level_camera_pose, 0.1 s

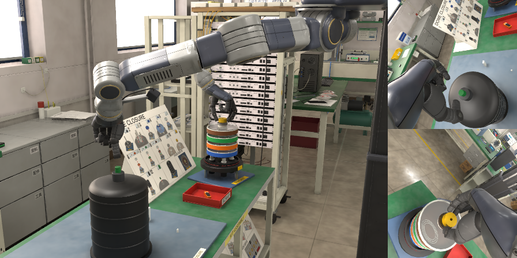R 113 363 1592, 1 100 0, 100 -1 -8, 32, tips 15 23 124, 24 70 125, 6 70 126, -10 41 66, -21 39 60. L -197 333 1019, 0 100 0, 24 0 -97, 30, tips 16 -16 107, 16 -78 107, 7 -44 74, -10 -40 66, -21 -39 59. Base. Camera 611, 0 25 97, 100 0 0
R528591648501600500600499492032t500500500i500500500m500500500r500500500l500500500 L451583505500600500524500403030t500500500i500500500m500500500r500500500l500500500 B500500500

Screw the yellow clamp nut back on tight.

R528591648500600500600500492024t501504500i500496500m500495500 Lt499500500r500500499l500500499
